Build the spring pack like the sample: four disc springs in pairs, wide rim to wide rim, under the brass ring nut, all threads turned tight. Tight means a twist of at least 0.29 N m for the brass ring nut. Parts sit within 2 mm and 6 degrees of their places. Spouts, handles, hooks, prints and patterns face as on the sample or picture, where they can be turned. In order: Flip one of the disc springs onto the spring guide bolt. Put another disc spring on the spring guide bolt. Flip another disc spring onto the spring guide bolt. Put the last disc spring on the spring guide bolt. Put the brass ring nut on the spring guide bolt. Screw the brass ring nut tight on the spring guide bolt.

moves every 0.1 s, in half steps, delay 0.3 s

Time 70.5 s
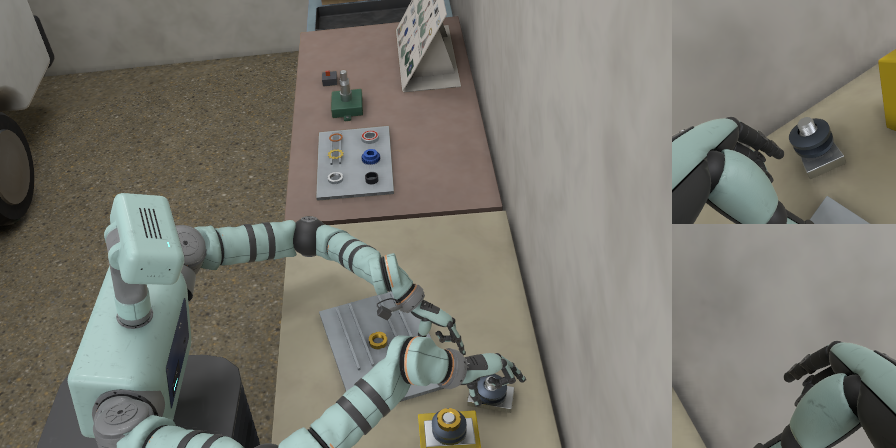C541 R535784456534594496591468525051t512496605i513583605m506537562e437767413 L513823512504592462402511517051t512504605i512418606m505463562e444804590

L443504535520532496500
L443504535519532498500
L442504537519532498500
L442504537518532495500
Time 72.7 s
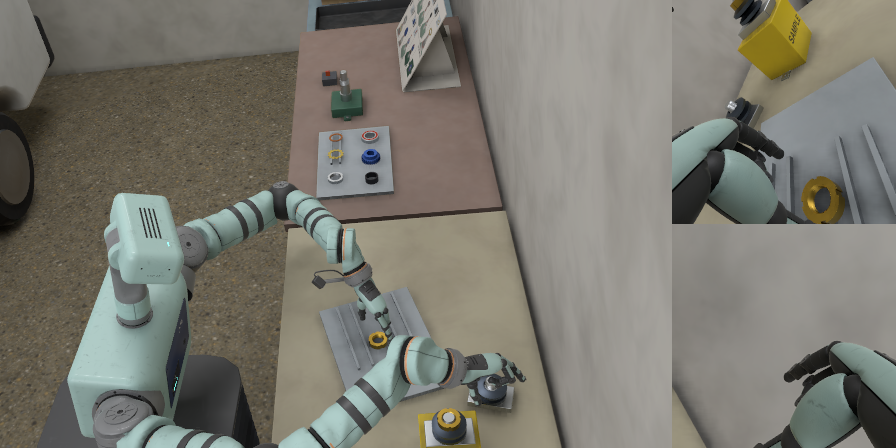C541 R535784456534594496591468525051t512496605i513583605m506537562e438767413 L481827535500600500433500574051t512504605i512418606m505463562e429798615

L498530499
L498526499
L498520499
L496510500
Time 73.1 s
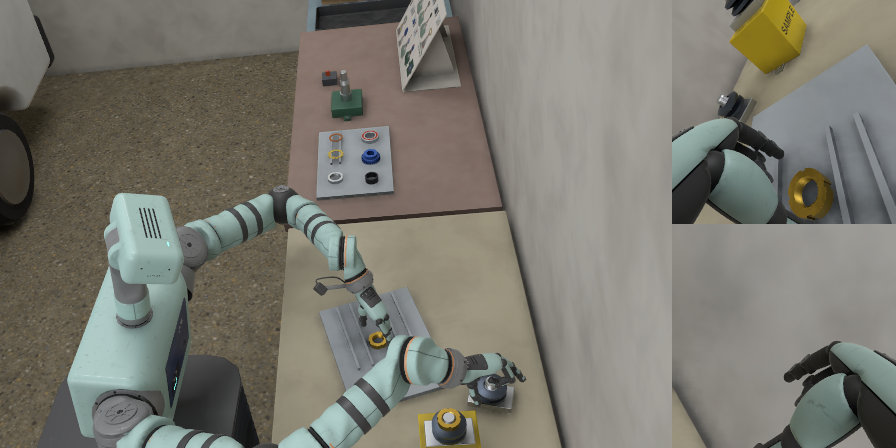C541 R535784456534594496591468525051t512496605i513583605m506537562e438767413 L481834535500600500433500574051t512504605i512418606m505463562e428801615

L496502500
hold
hold
Lt500497500i500502500
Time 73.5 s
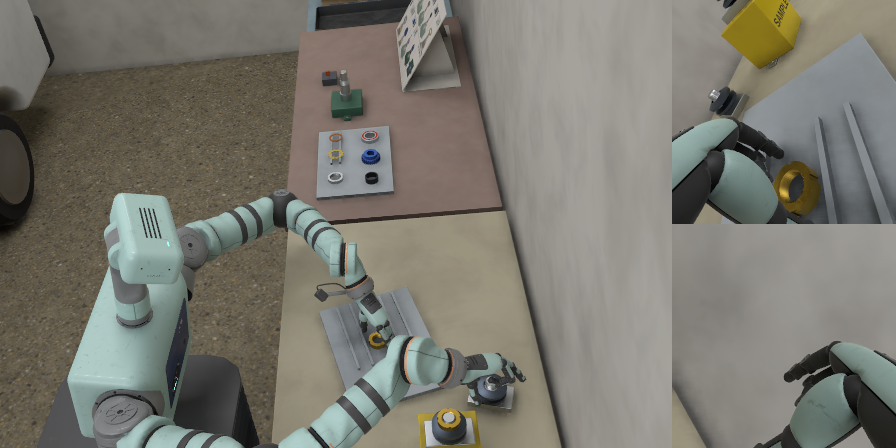C541 R535784456534594496591468525051t512496605i513583605m506537562e438767413 L481838535500600500433500574051t512504605i512418606m505463562e427804615

Lt500492500i500508500
Lt500488500i500511500
Lt500489500i500510500
Lt500489500i500510500
Lt500490500i500511500
Lt500499500i500500499
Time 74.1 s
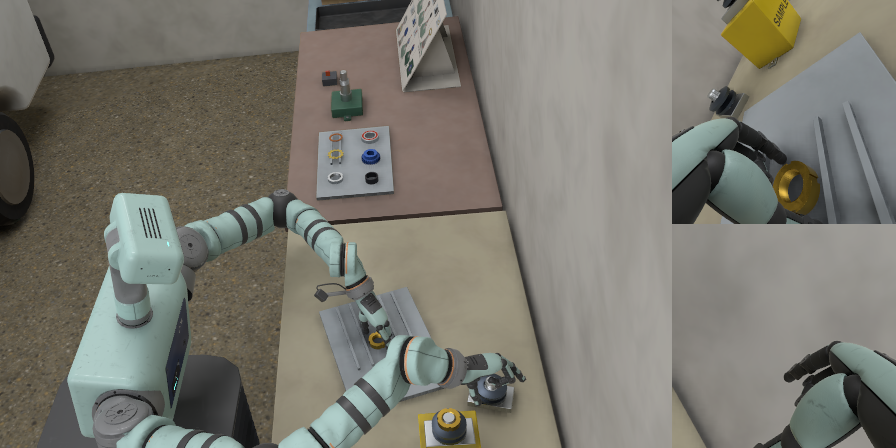C541 R535784456534594496591468525051t512496605i513583605m506537562e438767413 L481838535500600500433500574037t512495605i512427606m505463562e427804615

Lt501498499i501504499m500500499
Lt501494499i501507499m500500497
Lt501490498i501512498
L498494499m500500497
L498484499t501489498i501511498m500500497
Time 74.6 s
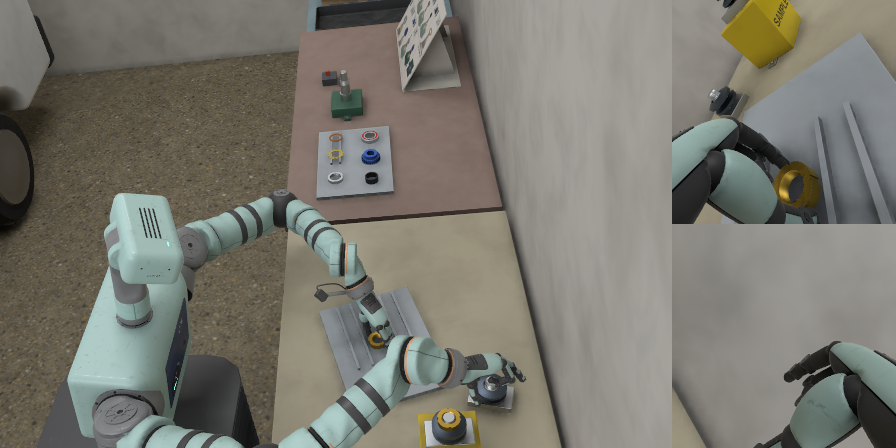C541 R535784456534594496591468525051t512496605i513583605m506537562e438767413 L481838535500600500433500574026t513487605i513434605m505463562e427804615

L498468499t500489499
L498444499m500500497
L498420499
L496406498
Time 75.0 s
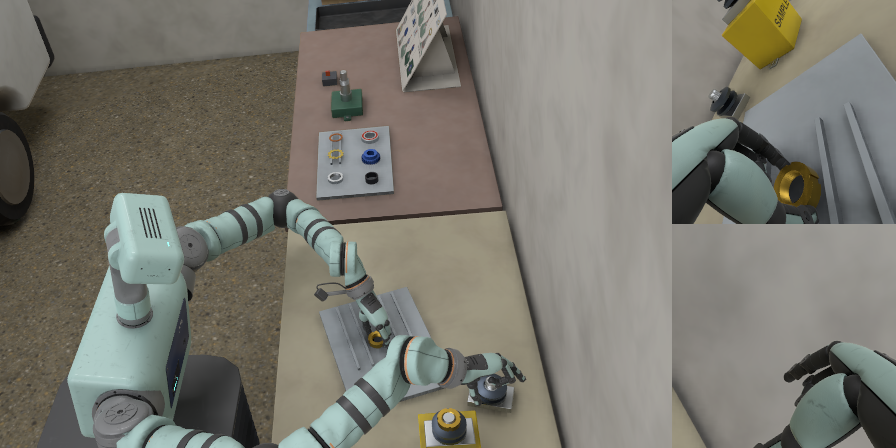C541 R535784456534594496591468525051t512496605i513583605m506537562e438767413 L481837535500600500433500574023t513486604i513437605m505463558e427803615

L496404498m500500498
L498422499
L497446501
L497472501m500499499
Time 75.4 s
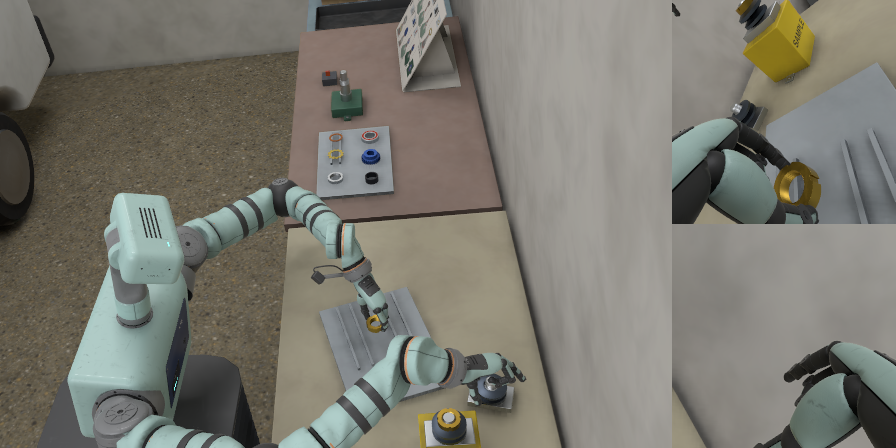C541 R535784456534594496591468525051t512496605i513583605m506537562e437767413 L481821535501600500433501574023t513486605i513437605m505463555e430794615

hold
hold
hold
hold
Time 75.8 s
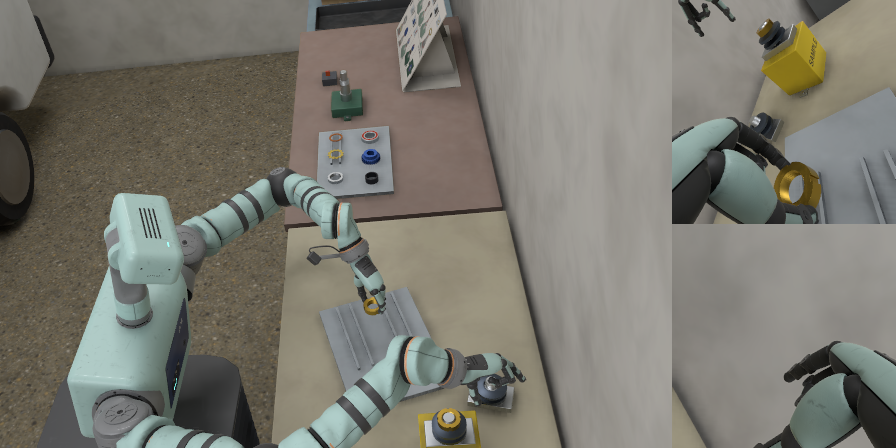C541 R535784456534594496591468525051t512496605i513583605m506537562e438767413 L481809535500600500433500574023t513486605i513437605m505463554e431786614

hold
L498498499
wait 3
B502496496
B507485488
B513471479
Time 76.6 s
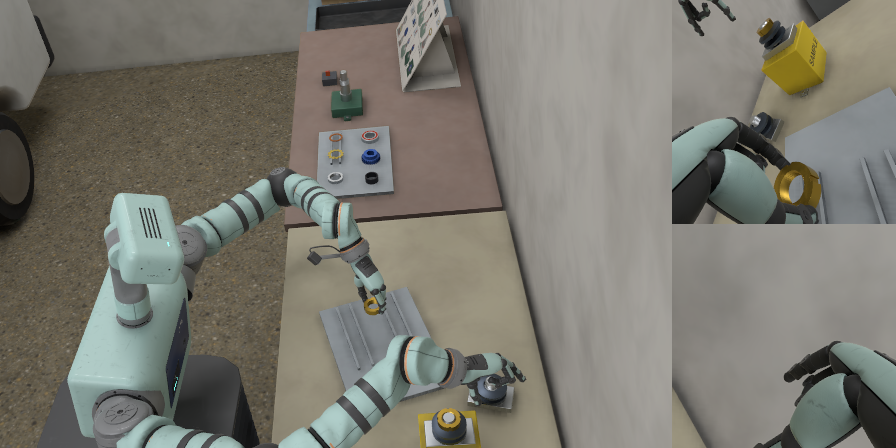C541 R535784456534594496591468525051t512496605i513583605m506537562e437767413 L481810535500600500433500574023t513486605i513437605m505462553e431787614

B518461471
R502504479502500501500 B520456467
B519458469
B514468476
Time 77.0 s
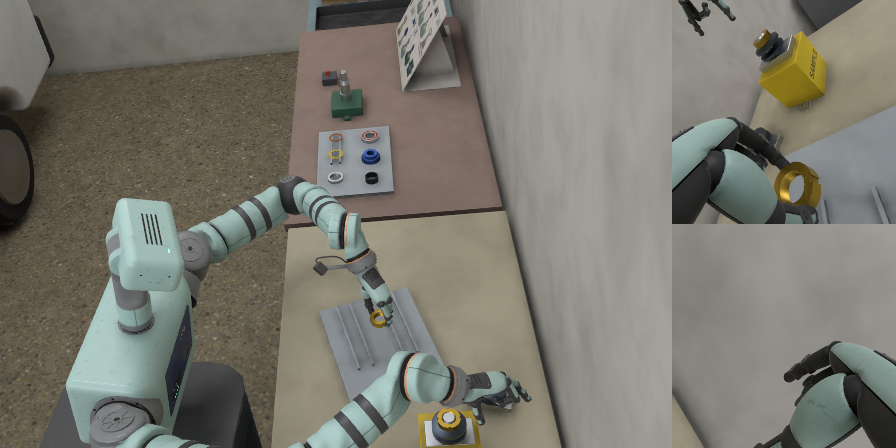C541 R535783441534594493592468521051t512496605i513583605m506537562e437767403 L485810522500600499436501577023t513486605i513437605m505462553e438787604

B508482486
L490494520498500499500
hold
hold
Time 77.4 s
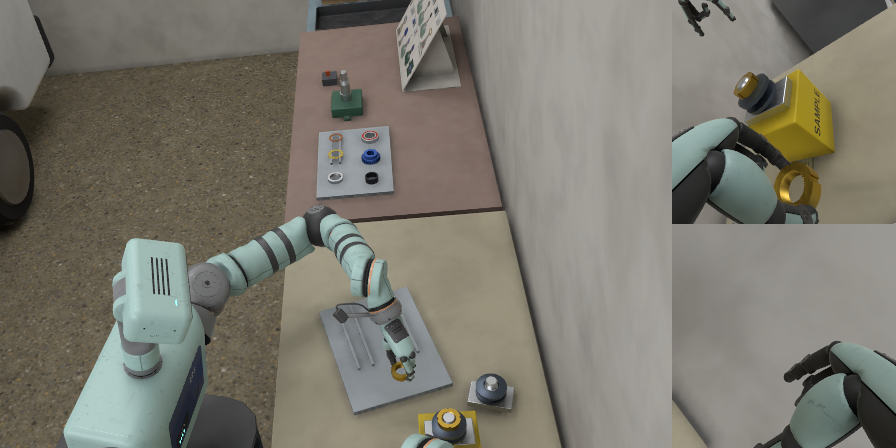C541 R537785404533594492594468513051t512496605i513583605m506537562e434767378 L493810489500600501443499582023t513486605i513437605m505462553e453786579

hold
hold
hold
hold
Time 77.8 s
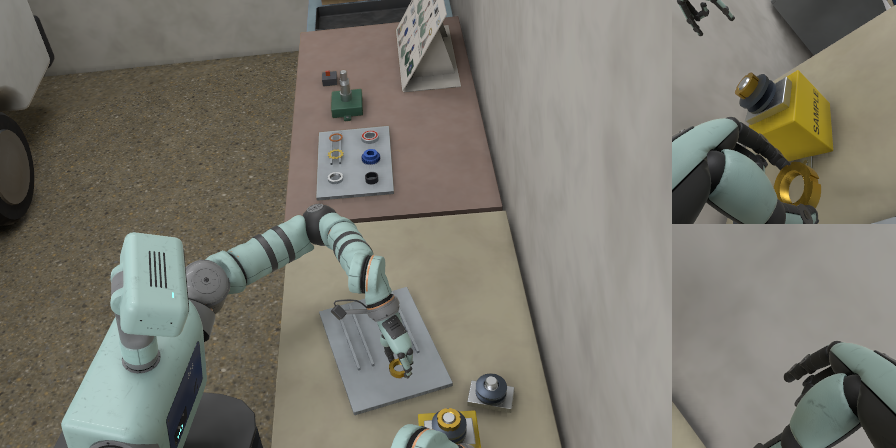C541 R535783408533594491594468513051t512496605i513583605m506537562e434767376 L492809492500600499443501582023t513486605i513437605m505462553e454786576

R496494505
hold
hold
R482500514493490497500 L518500500500488500500
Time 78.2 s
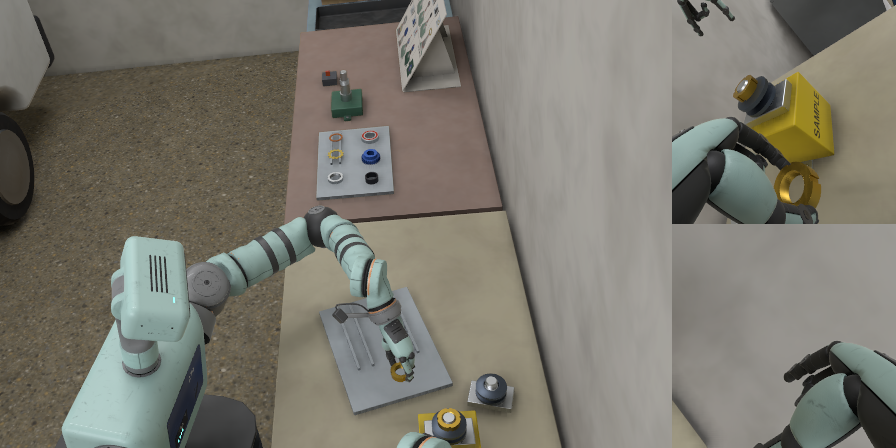C541 R536784405533594491594468513051t512496605i513583605m506537562e434767376 L493810490500600500443500582023t513486605i513437605m505462553e454786576

R467500531483480494500 L538504500500476500500
R458500540479476492500 L547506503500470500500
R456500545477474493500 L553508506500466500500
R455500547477474493500 L556508507501464498500
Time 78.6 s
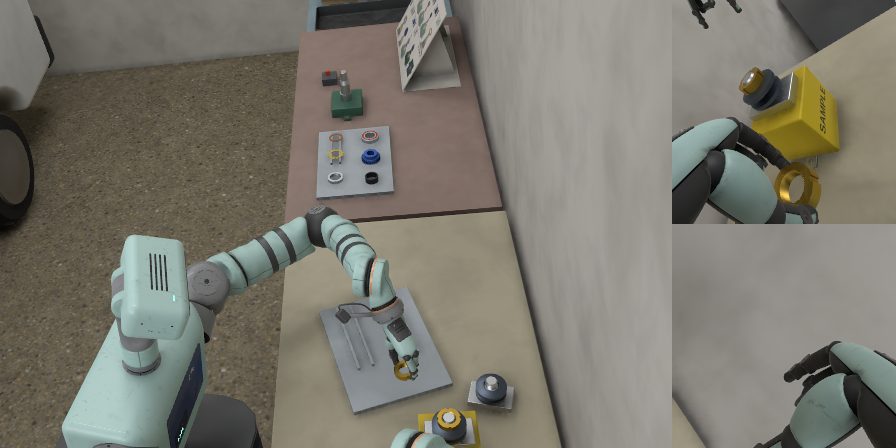C541 R534784408536593489592467519051t512496605i513583605m506537562e433767375 L496810491500600500438500579023t513486605i513437605m505462553e454786576

R455500547477472493500 L557508505501462498500
R456500545477472493500 L556508505500462500500
R456500545478472491500 L556510505501464498500
R456500545478472491500 L557510505501464498500
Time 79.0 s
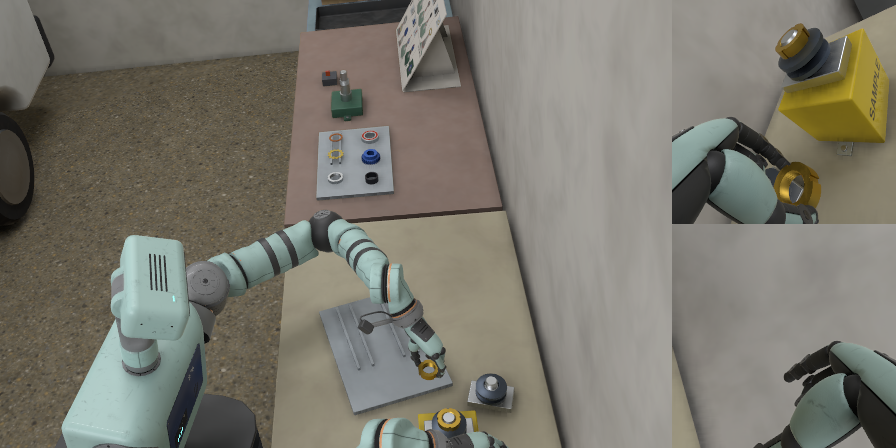C541 R525785418544587480584467543051t512496605i513583605m506537562e430767371 L508813493500600500420500560023t513486605i513437605m505462553e457786572

R456500545477472493500 L557508505499464497500
R455502547477472493500 L557510505501464498500
R456502545477472493500 L556510505501464498500
R456500545477472493500 L556510505501464498500
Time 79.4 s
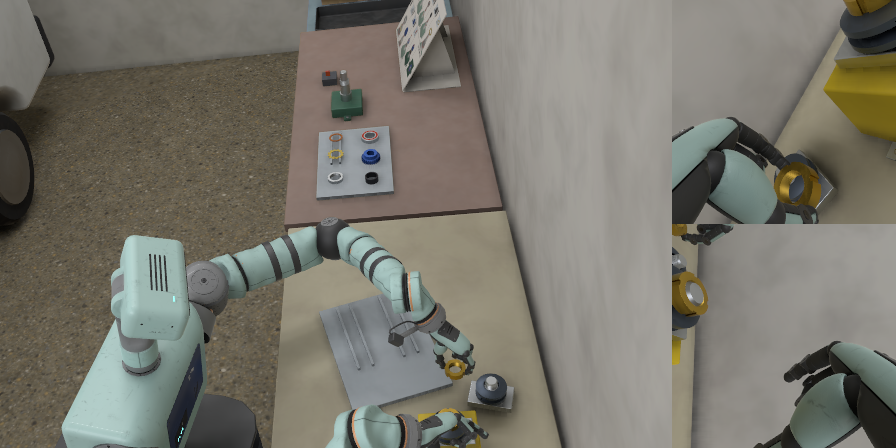C541 R516785428555580475570472565051t512496605i513583605m506537562e428767368 L522816494499600500406499535023t513486605i513437605m505462553e461787565

R455502547477472493500 L551514505501466498500
R455504552477472493500e505488509 L532520502499478497500
R455508556477474493500 L513526502499490497500
R456514572478474494500 L501516503501496498500
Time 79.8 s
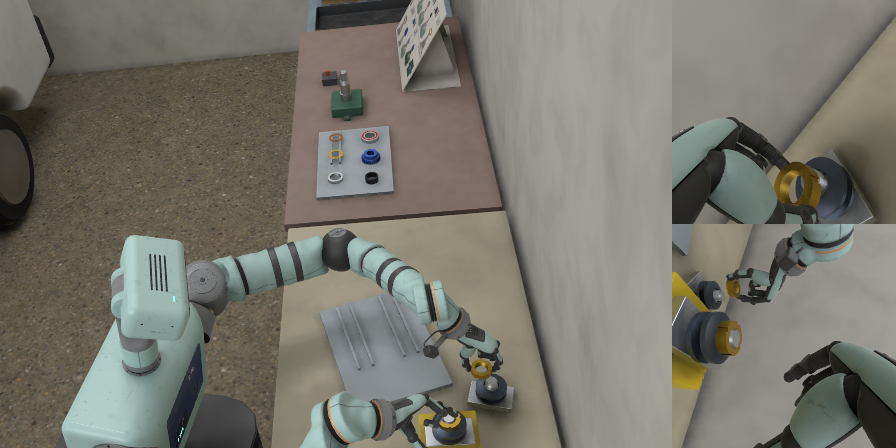C541 R507786438565571474553482583051t512496605i513583605m506537562e427766368 L535819495499600500400499509023t513486605i513437605m505462553e465787556

R461522585481476493500 L497502501
R469532592485482495500
R481540595492490498500
R489544597498496499500
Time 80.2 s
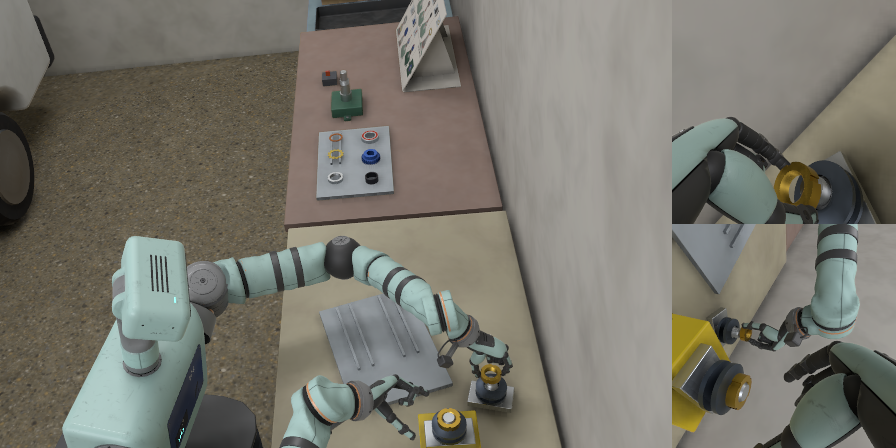C541 R498789453574563477534495594051t512496605i513583605m506537562e430764372 L538824495500600500400500501023t513486605i513437605m505462553e466789552

R494548595500498500500
R497548594
R502548592
R520552583
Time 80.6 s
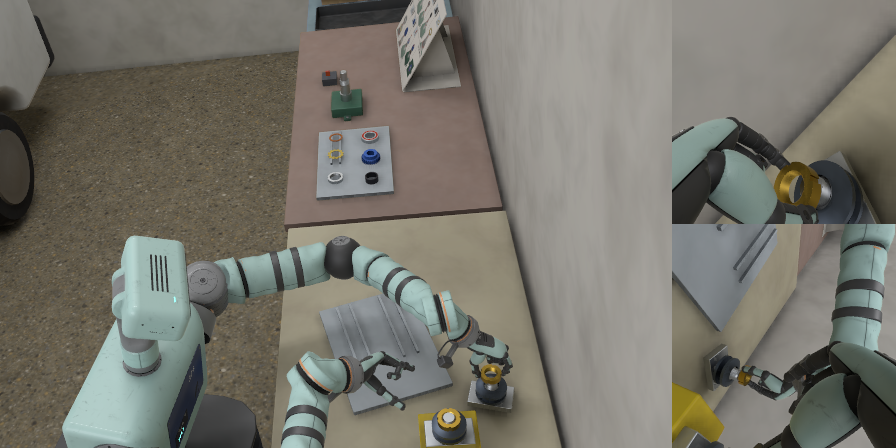C541 R494798474577560478528500596051t512496605i513583605m506537562e440767387 L538824495500600500400500501023t513486605i513437605m505462553e466789552

R542554569
R565554549
R581552530e503536555
R584556514e499536548
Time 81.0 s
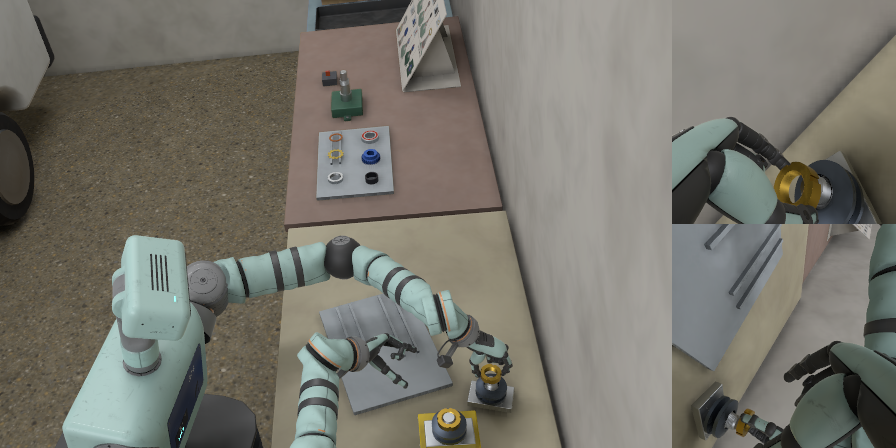C541 R496809492576561478528500596051t512496605i513583605m506537562e446775407 L538824496500600500400500501023t513486605i513437605m505462553e466789552

R576558503e497540543
R558552495
R538540490
R519520489501500498500
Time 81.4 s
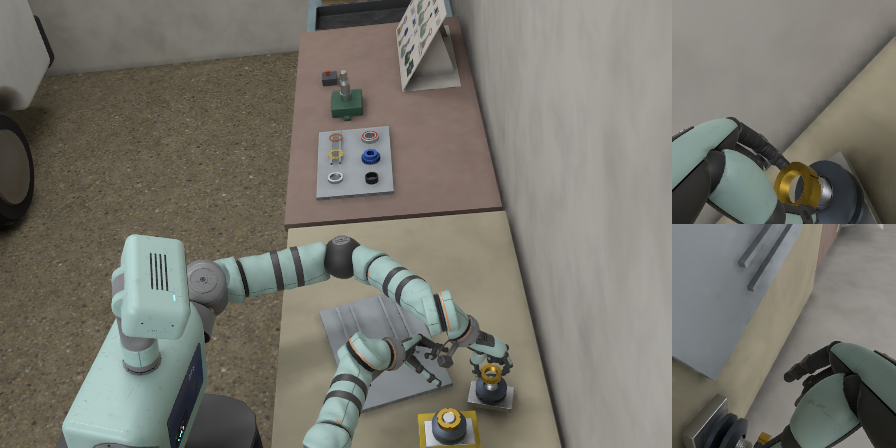C541 R515824501576561478528501596051t512496605i513583605m506537562e447783420 L538824496500600500400500501023t513486605i513437605m505462553e466789552

R503502493
hold
hold
hold
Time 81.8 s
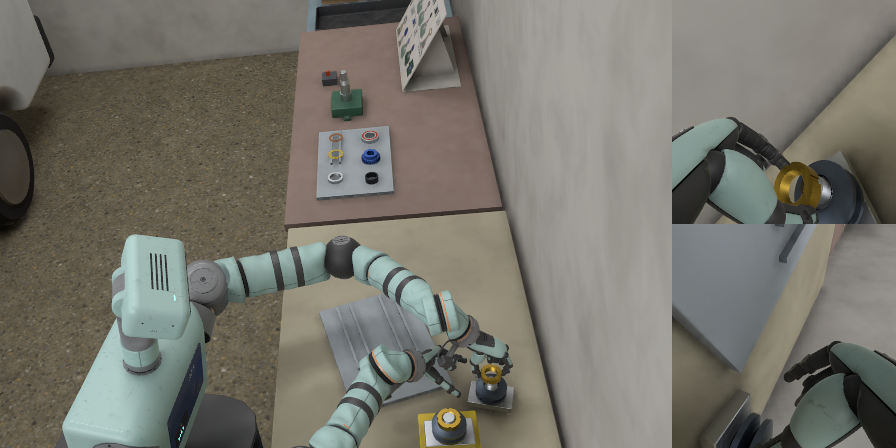C541 R523831500577560478527500596051t512496605i513583605m506537562e446789425 L538824496500600500400500501023t513486605i513437605m505462553e466789552

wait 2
R500496496
hold
R497496496
hold
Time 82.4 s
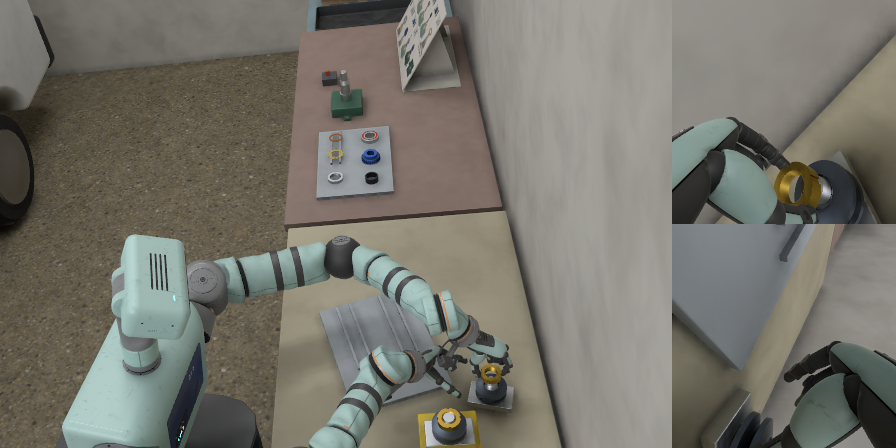C541 R523831500577560478527500596051t512496605i513583605m506537562e446789425 L538824496500600500400500501023t513486605i513437605m505462553e466789552

hold
R505508494 L497502492500502500500
R514520489 L499508488500504500500
R518526486 L498512490
R517524488 L497512496
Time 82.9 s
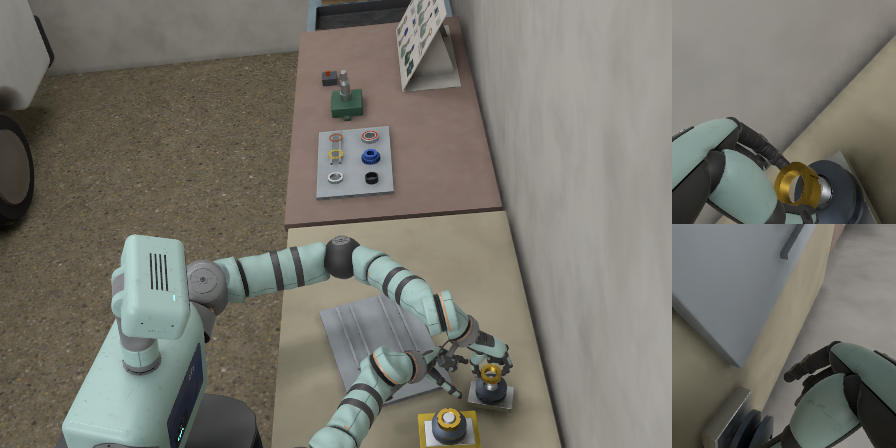C541 R523832499577560478527500596051t512496605i513583605m506537562e446789425 L538824495500600500400500501023t513486605i513437605m505462553e466789552

R513520491 L496506498
R510516494
R507514495 Lt502488498i501510499m500500499
R507512495
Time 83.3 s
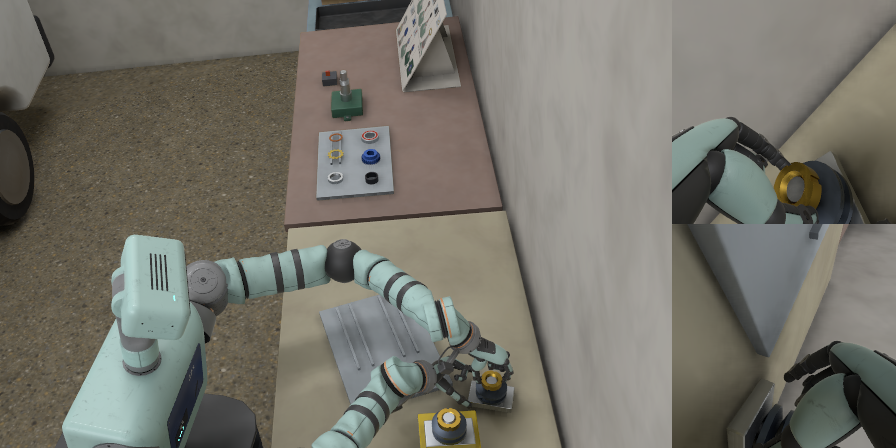C541 R528838497577560478527500596051t512496605i513583605m506537562e446793426 L538827494500600500400500503024t513486605i513437605m505462553e466791551

hold
R499500497
R496498498
hold
